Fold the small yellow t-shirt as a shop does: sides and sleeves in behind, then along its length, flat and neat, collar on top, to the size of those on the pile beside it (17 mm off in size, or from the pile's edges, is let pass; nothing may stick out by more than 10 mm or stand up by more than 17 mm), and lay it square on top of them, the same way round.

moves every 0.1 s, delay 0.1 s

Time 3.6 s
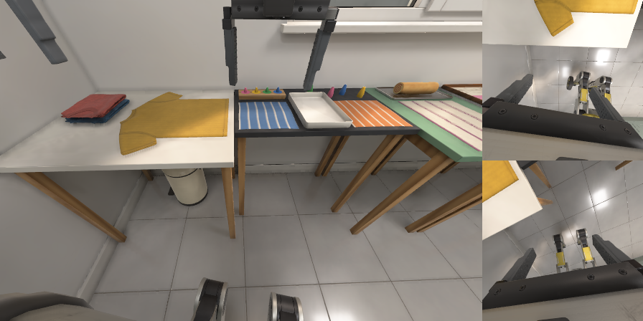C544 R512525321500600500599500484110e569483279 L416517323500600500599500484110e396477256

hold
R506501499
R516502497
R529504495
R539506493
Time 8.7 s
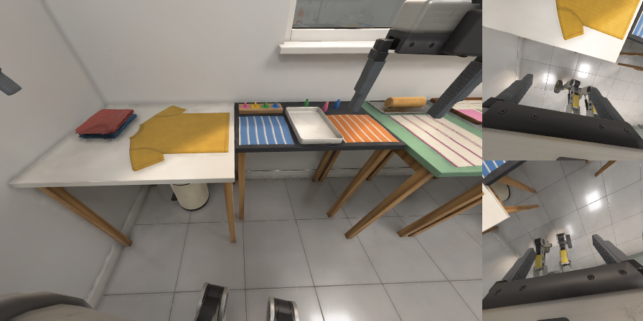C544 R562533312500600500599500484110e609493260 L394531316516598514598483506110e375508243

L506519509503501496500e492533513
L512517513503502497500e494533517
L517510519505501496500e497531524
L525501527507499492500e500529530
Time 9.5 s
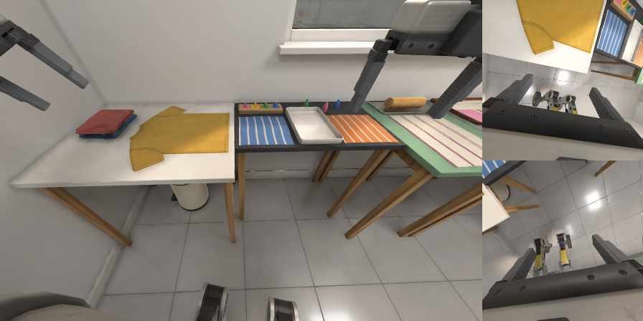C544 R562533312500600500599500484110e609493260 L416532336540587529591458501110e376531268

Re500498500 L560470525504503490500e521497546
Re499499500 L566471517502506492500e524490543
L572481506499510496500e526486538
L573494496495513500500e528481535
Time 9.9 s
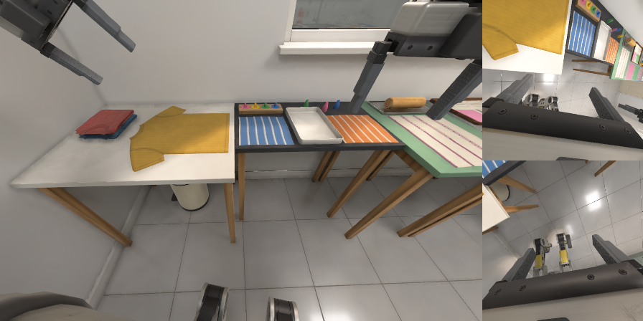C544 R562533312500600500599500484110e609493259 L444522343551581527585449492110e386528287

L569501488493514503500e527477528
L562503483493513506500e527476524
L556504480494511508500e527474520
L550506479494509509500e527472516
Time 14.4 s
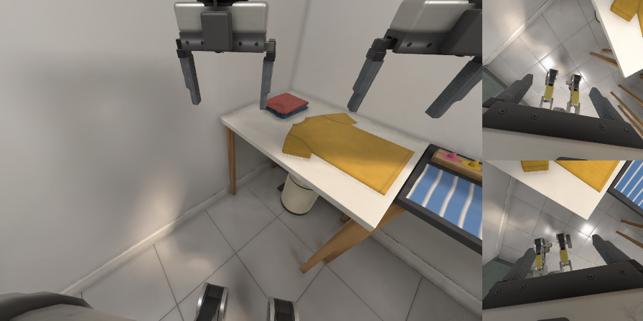C544 R562533313500600500599500484110e609493260 L495533320500600500599500484110e426484297

B500500578
B500500574
B500500571
B500500567
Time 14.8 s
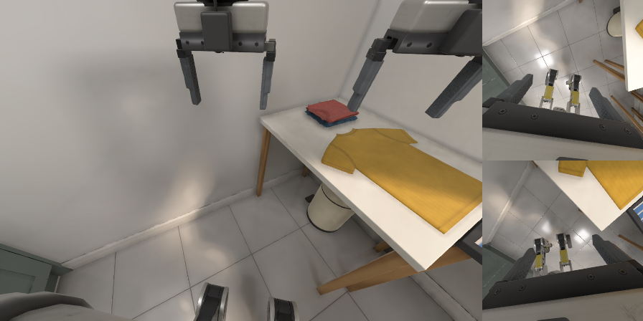C544 R562533313500600500599500484110e609493260 L495533320500600500599500484110e426484297

B500500562
B500500556
R501500500 L501500500 B500500551
B500500545
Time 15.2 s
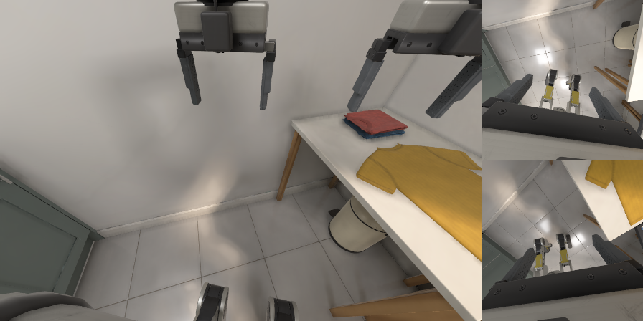C544 R562533313500600500599500484110e609493260 L495533320500600500599500484110e426484297

B500500539
B500500532
R501500499 B500500525
B500500518
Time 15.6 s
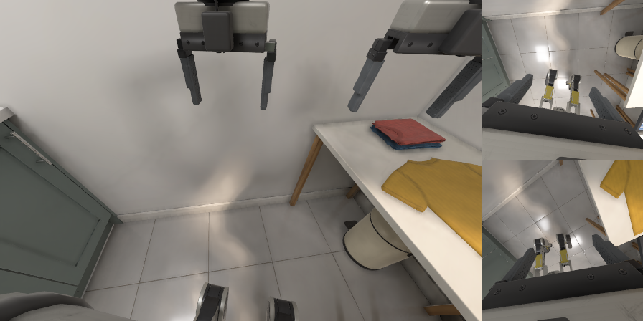C544 R562533312500600500599500484110e609493260 L495533320500600500599500484110e427484297

L501500500 B500500511
B501500504
B509500500
B522500500
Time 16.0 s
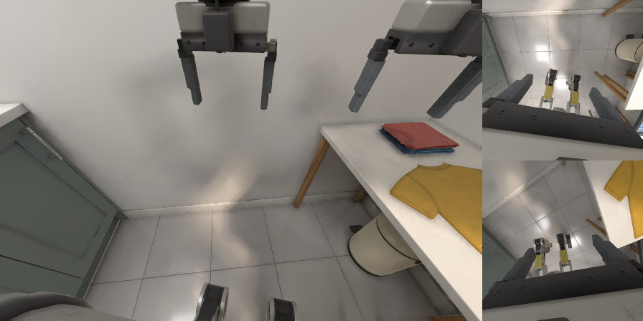C544 R562533312500600500599500484110e609493260 L495533320500600500599500484110e427485298

B537500500
B549500500
B557500500
L500500501500501500500 B560500500
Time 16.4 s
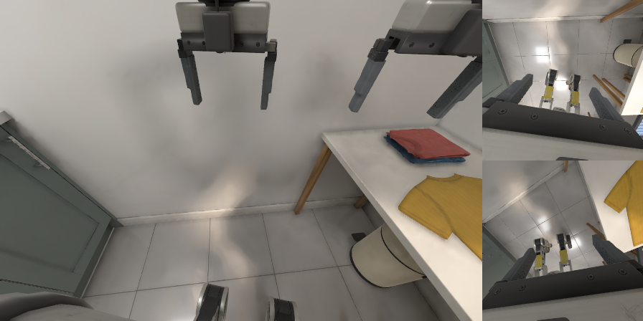C544 R562533312500600500599500484110e609493260 L495533320500600500599500484110e427484297

L500500500 B558500500
B552500500
L500500499 B542500500
B529500500
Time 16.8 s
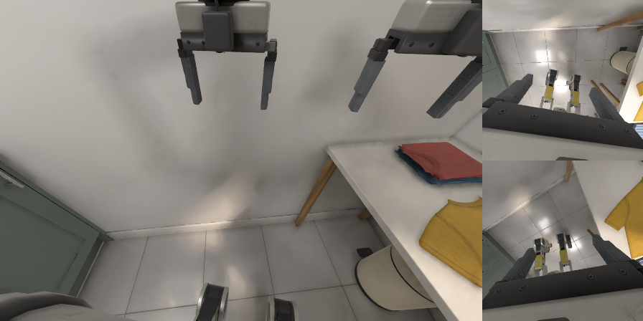C544 R562533312500600500599500484110e609493259 L495533320500600500599500483110e427484297

B514500500
B503500497
B500500491
B502500484
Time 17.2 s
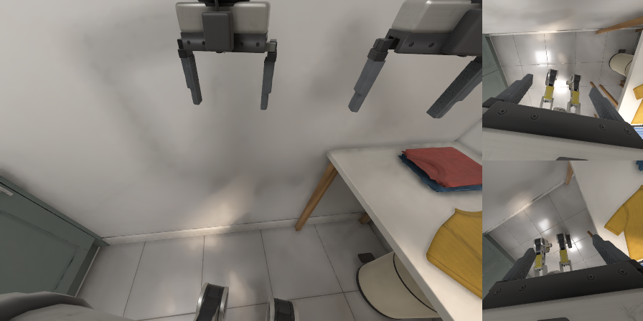C544 R562533312500600500599500484110e609493260 L495533320500600500599500483110e427485297

B506500476
R501500500 B508500467
L501500500 B510500460
B511499453
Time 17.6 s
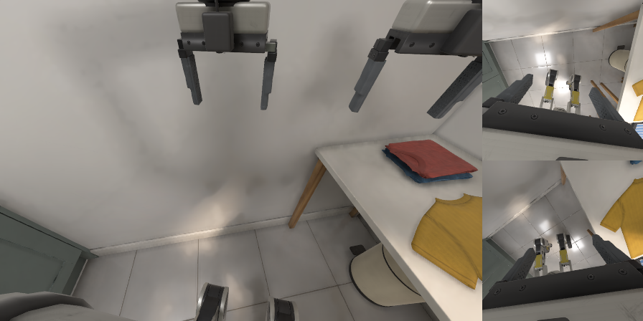C544 R562533312500600500599500484110e609493259 L495533320500600500599500483110e427484297

B513499447
R501500500 L501500500 B514499440
B515499435
B516499430
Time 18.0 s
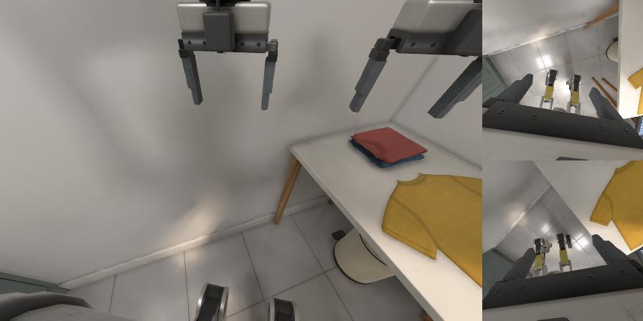C544 R562533312500600500599500484110e609493259 L495533320500600500599500483110e427484297

B517499426
B517499423
B518499420
R500500499 B518499418
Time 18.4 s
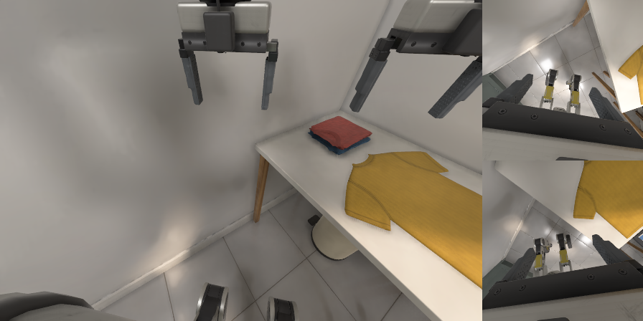C544 R562533312500600500599500484110e609493259 L495533320500600500599500483110e427484297

B519498416
B519498416
R501500500 L501500500 B519499416
B519499417
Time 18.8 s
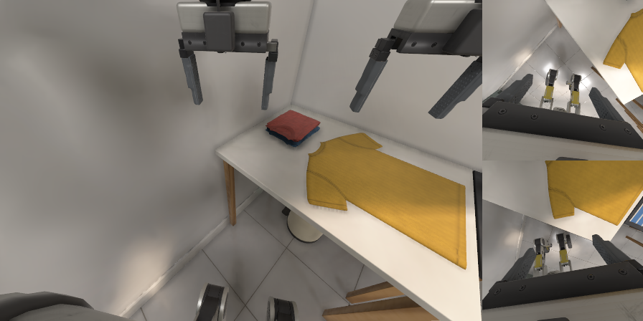C544 R562533312500600500599500484110e609493259 L495533320500600500599500483110e427484297

B519499419
B518498422
B517498425
B516499429
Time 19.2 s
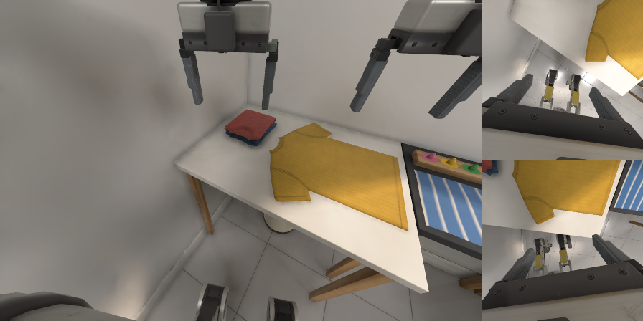C544 R563533312500600500599500484110e609493259 L495533320500600500599500483110e427484297

B515499433
R499500500 L499500500 B514499439
B512499445
B511500451
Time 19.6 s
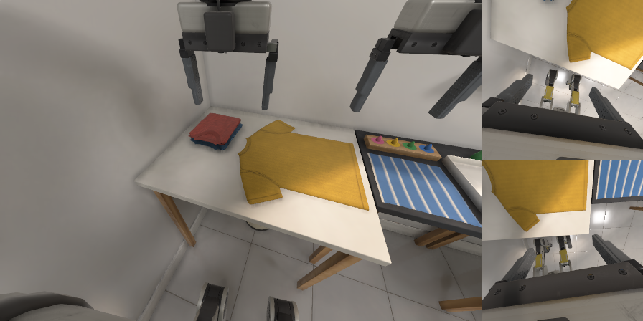C544 R562533312500600500599500484110e609493259 L495533320500600500599500483110e427484297

B509500458
B508500465
R499500500 L499500500 B506500473
B505500481
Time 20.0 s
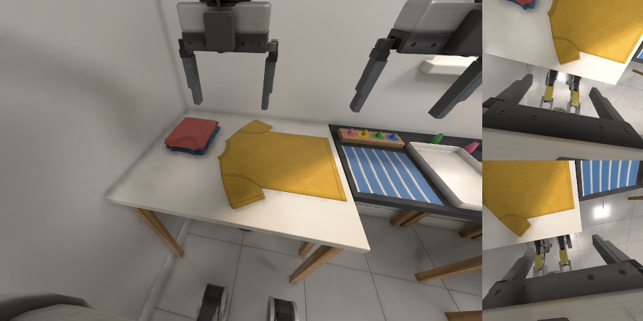C544 R562533312500600500599500484110e609493259 L495533320500600500599500483110e427484297

B503500489
R499500501
hold
R500500500
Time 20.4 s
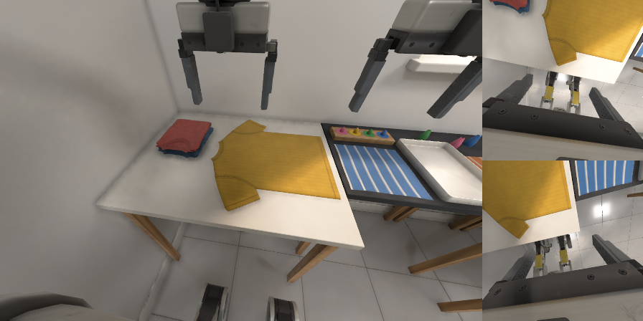C544 R562533312500600500599500484110e609493260 L495533320500600500599500483110e427485297

hold
L500500500
hold
hold
R501506501500503500460 L500506500500503500460
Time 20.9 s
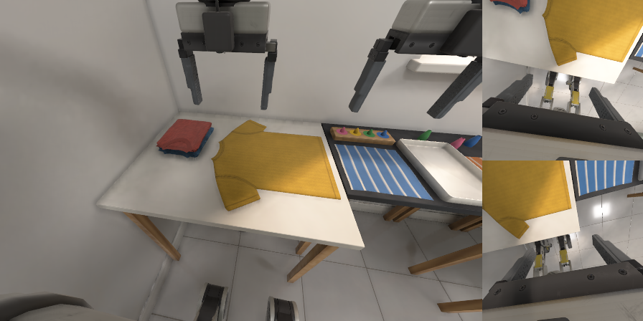C544 R562533312500600500599500484110e609493260 L495533320500600500599500483110e427485297

R502512502500507500460 L500512499500507500460
R502516503500510500460 L500516499500509500460
R502517503500511500461 L499517499500511500462
R503519503500511500500 L499519499500512500500
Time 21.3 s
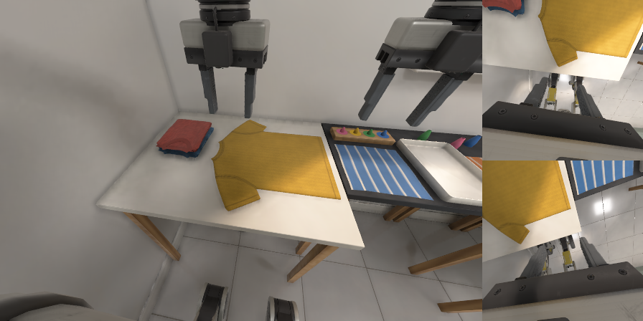C544 R563539313500600500596500471034e610495260 L495539320500600500596500471032e425488299

R504520504500512500500 L500520499500512500500
R504522504500513500500 L499522499500513500500
R504523504500514500500 L499523499500514500500
R503525505500515500500e502504501 L499524499500515500500e498509505
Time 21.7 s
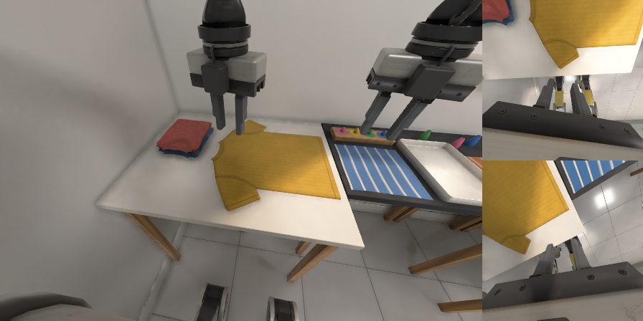C544 R565548315500600500589500454032e612498261 L494549319500600500588500453032e424493302

R503526505500516500500 L499525498500515500500
R504526504500516500500 L499526498500516500500
R504527505500516500500 L499527498500516500500
R505528505500516500500 L500527498500517500500
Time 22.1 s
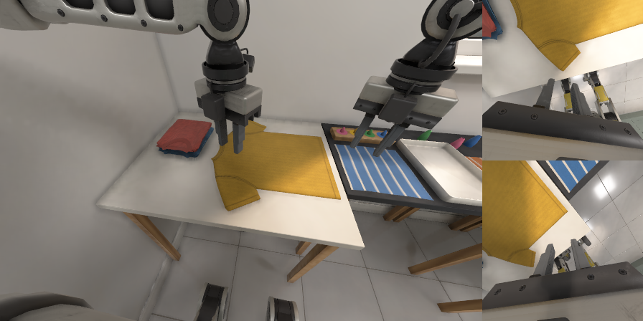C544 R566560317500600499575500434032e612501262 L494560318500600500575500434032e423498305

R504527505501517500500 L499528499500517500500
R505528505501517500500 L499528499500517500500e500512506
R504528505500517500500 L499528499500517500500
R505528505500517500500 L499528498500517500500
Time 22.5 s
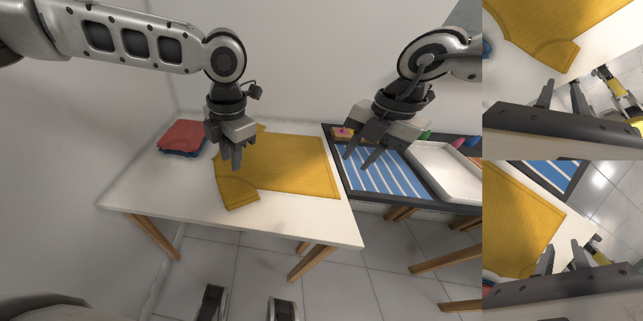C544 R568572319500600500556500417032e613505264 L494572318500600500555500417032e424504308

R504528505500517500500e498506506 L499528498500517500500
R504528505500517500500 L499527498501517500500
R504527505500517500500 L499527498501516500500
R504527505500516500500 L499527499500516500500
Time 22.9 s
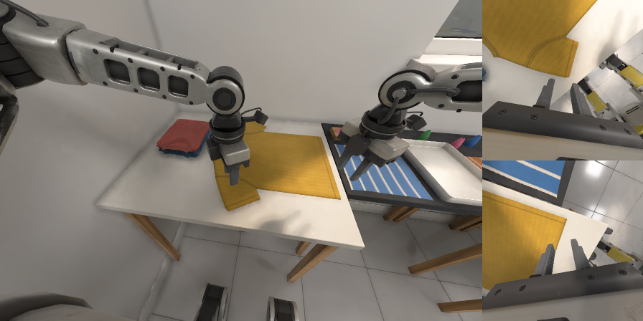C544 R570584321500600500533500406032e612508267 L493584317500600500533500406032e424510310

R504526505500516500500 L500526499500516500500e502511504
R504525504501515500500 L499524499500515500500
R504523504501514500500 L499523498500514500500
R503522504500513500500e501516505 L499523499500513500500
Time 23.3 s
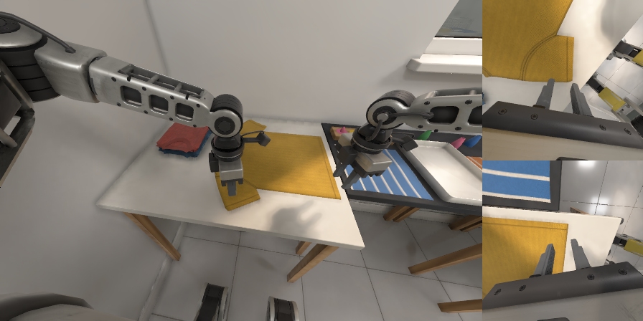C544 R572594323500600500511500401032e612513270 L493595317500600500511500401032e425515312

R503521504500513500500e501517505 L500521499500513500500
R504520504500512500500 L500519499500512500500
R503518503500511500500 L499518499500510500500
R502516502500509500500 L499516499500509500500
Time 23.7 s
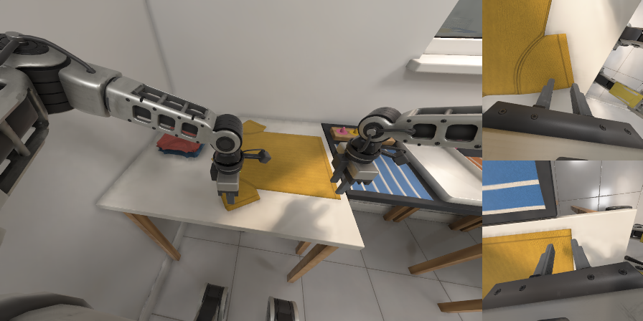C544 R573603325500600499493499400032e612519272 L493603316500600500493500400032e426520313

R502513502501508500500 L500513499500508500500
R502508501 L500507500500505500500
hold
R500500501500500500500
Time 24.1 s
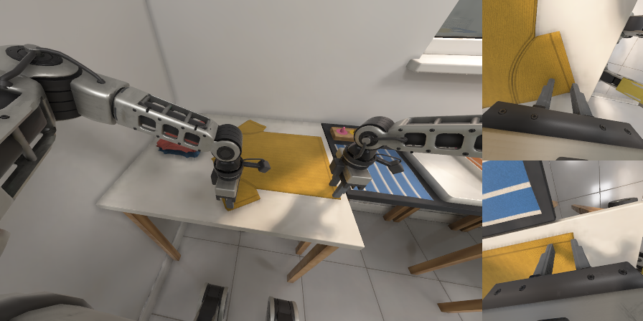C544 R574607325500600500486500401032e611520272 L493607316500600500485500401032e427522314

hold
hold
R500501499 L500502500
R500503499 L500503499
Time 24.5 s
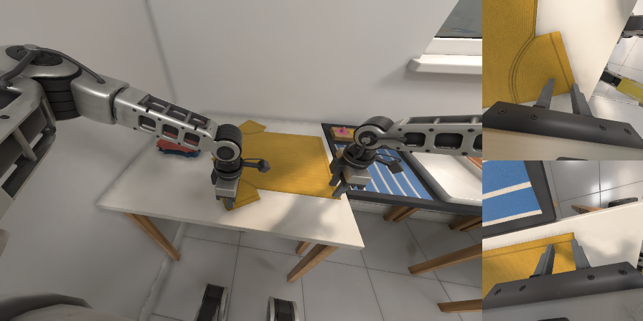C544 R574607325500600500486500401032e611521273 L493607316500600500485500401032e427523314

R500504499 L500504499
R501505499 L500505500
R501505499 L501506500
R501505499 L501505499
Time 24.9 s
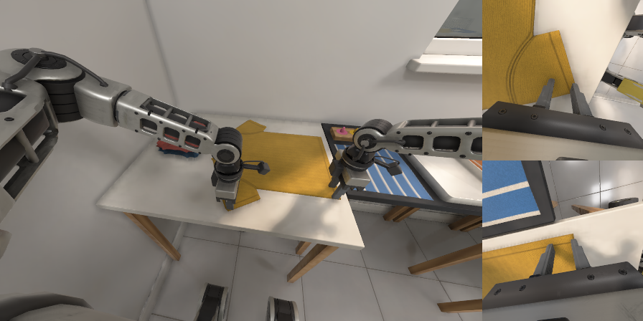C544 R574609325500600500486500401032e611521273 L493609316500600500485500401032e428524314

R500504500500500500497 L500504499
R500505499500500500509 L500505499
L500505499500500500500
hold
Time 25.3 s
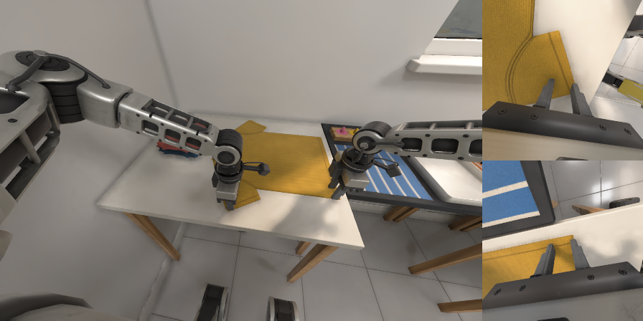C544 R574610325500600501485501401031e611522273 L493610316500600500485500401032e428524314

hold
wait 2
R501503499499500500490 L500504500500500500490
L500503500
hold
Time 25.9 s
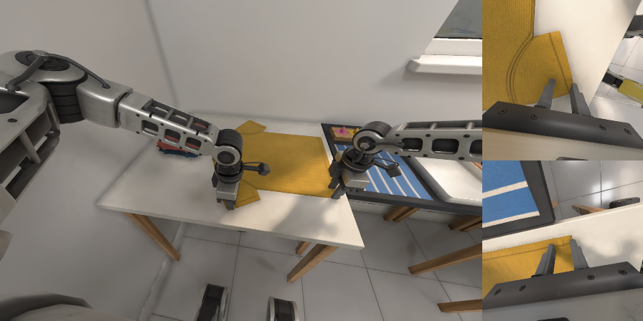C544 R574610325500600501485501401021e611522273 L493609316500600500485500401022e428524314

hold
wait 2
R500502500499500500490 L500503500500500500490
hold
hold
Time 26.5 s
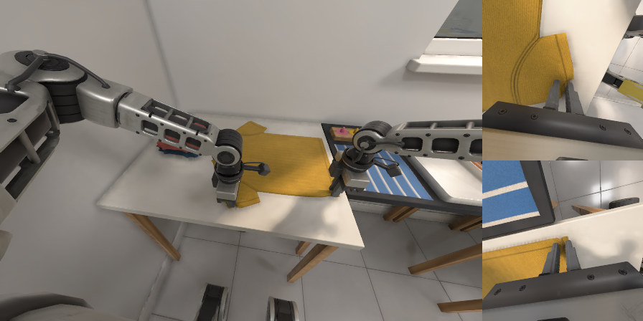C544 R574610325500600500485500401012e611522273 L493609316500600500485500401013e428524314

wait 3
R500503499500500500494 L499503500500500500494
R500503499500500500494 L499503500500500500494
hold
hold
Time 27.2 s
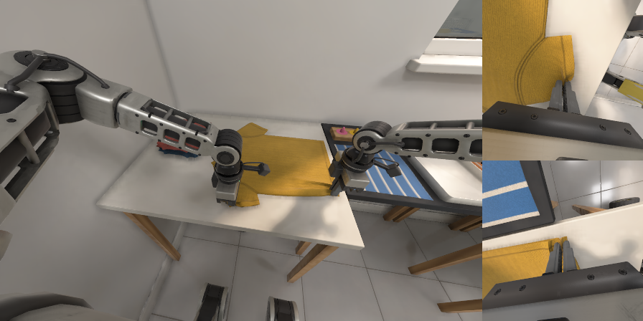C544 R574610325500600501485501401004e611522273 L493609316501600501485501401005e427524314

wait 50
R501499499 L500500499
R501496499 L500497499
R500493499 L500493498
R499492498 L499491498e501493499
R499492496 L499491496e501492499
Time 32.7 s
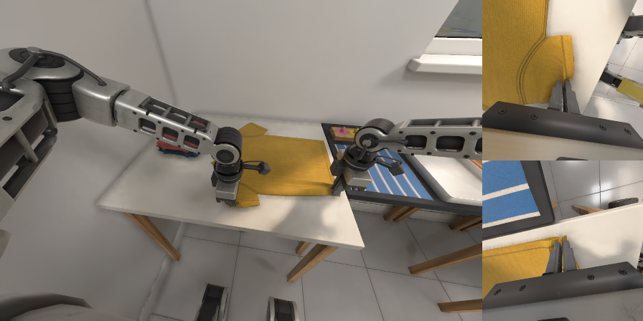C544 R574607324500600500485500401004e612521272 L493607315500600500485501401005e427522314

R499493494 L499493495
R499495493 L499494494
R499496493 L499495494
L499497496
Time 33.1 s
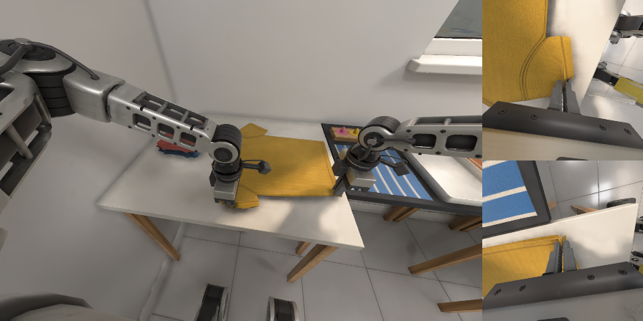C544 R573605322500600500485500401004e613519270 L493604313500600500485501401005e426520313

hold
hold
hold
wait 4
R499500496 L500500496
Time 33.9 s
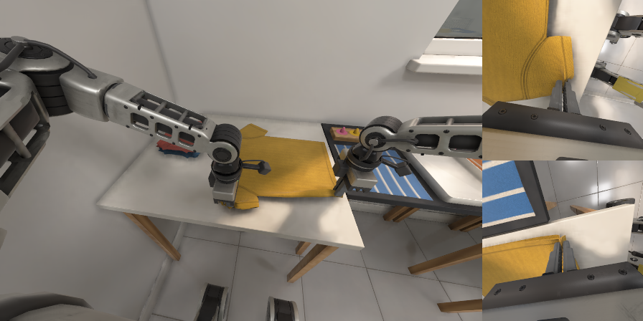C544 R573605321500600500485500401004e613519270 L492604312500600500485500401005e426520313

R499500492 L499500492
R499500489 L498500489
R498500487 L498500487
R498500486e507506491 L498499486
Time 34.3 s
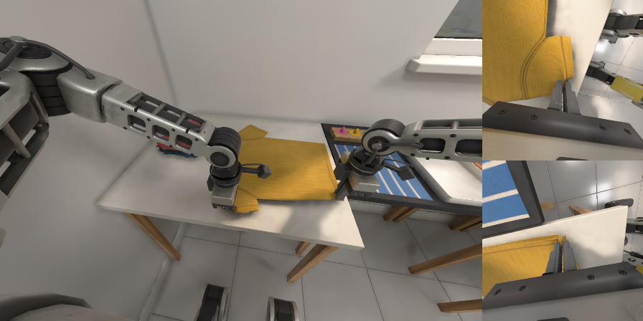C544 R573605317500600500485500401004e615519267 L492604308500600500485500401005e426520313

R498499485e508507490 L497499485
R498500484 L497499484
R497499484 L498499483
R497500483499500500500 L498500483
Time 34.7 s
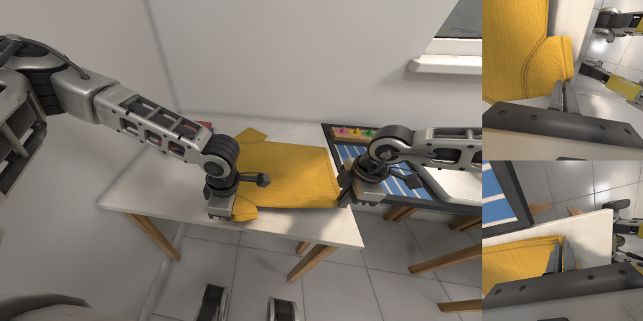C544 R572604310500600501485501401004e618521263 L491604301500600501485501401005e426520313

R498500483 L498500483499500500500
R498500483 L497500483e503497500
R497500484 L497499484
R497500485 L498499486
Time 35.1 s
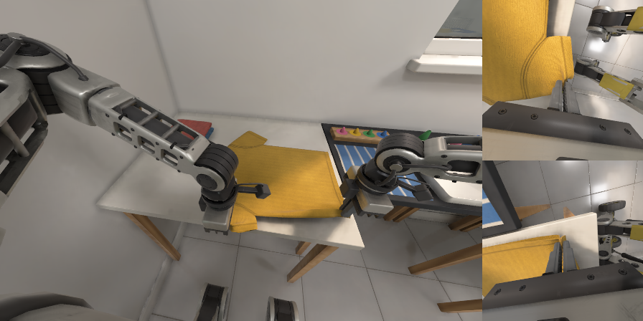C544 R571604303500600500485500401004e620521259 L490603294500600500485500401005e426519313

R498500487 L498499487
R499500489e505506492 L498500488
R499500491e505508492 L499500491
R499500494 L499500495
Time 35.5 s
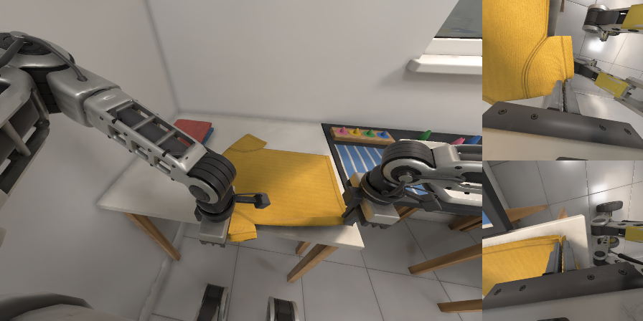C544 R570604298500600500485500401004e622522256 L489603289500600500485500401005e427519313

hold
hold
hold
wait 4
R500499501 L501495501
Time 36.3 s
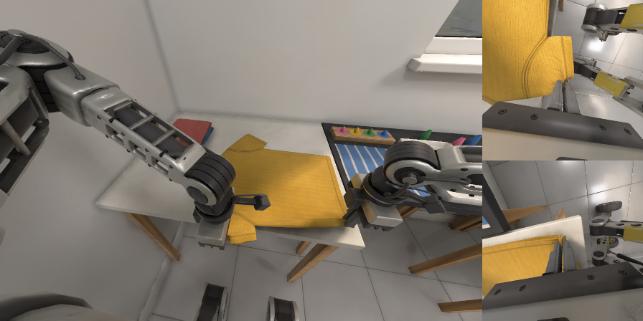C544 R570603298500600500485500401004e622522256 L489602289500600500485500401005e427519313

R500498501 L501491503
R500497501499500500500 L501488505
R501497502 L501488506
R501497502499500501500 L501487507499500501500
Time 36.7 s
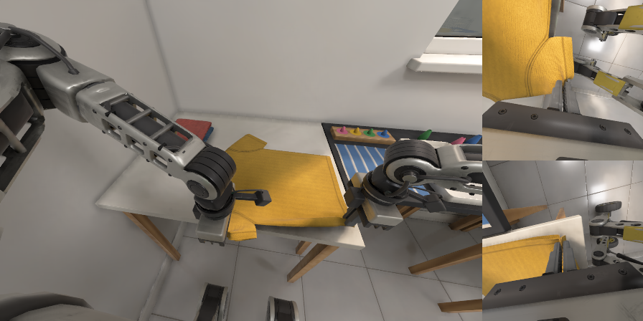C544 R570602298500600499485499401004e622522256 L489598290500600500485500401005e426516312

R501497502498500501500 L501487507
R500497503498500500500 L502486509499500500500
R500497503498500500500 L502486510499500500500
R500497503498500500500 L502486512498500500500e496491497
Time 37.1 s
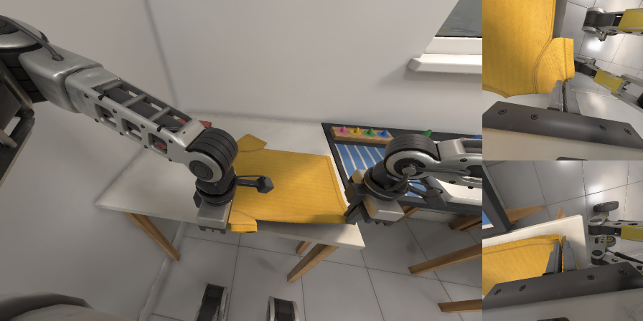C544 R570601299500600497485497401004e622521257 L490593294500600498485498401005e424513311

R501497503497500501500 L502487513
R501498503496500501500 L502487515498500500500
R501498504496500500500 L502488515498500501500
R500497504496500500500 L503489516498500501500
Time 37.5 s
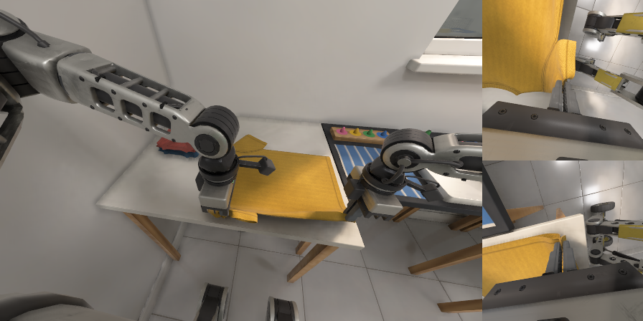C544 R570601301499600492485492401004e621521259 L491588300500600495485495401005e422511310

R500497504496500501500 L503490517498500500500
R501498505496500501500 L503491519498500500500
R501498505495500501500 L503492520497500500500
R501498505495500501500 L504493520497500501500
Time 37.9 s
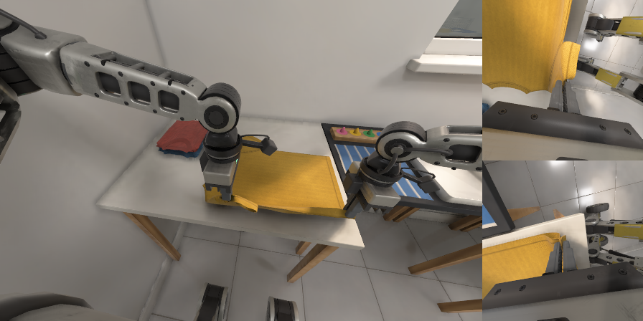C544 R571600303498599486485486402004e619521262 L492583307499600492485492401005e422511310

R501499505495500501500 L504495521497500501500
R502499506494500500500 L504496521497500501500
R502499506494500500500 L503498522497500500500e507500502
R501499506494500501500 L503499522497500500500e508502503
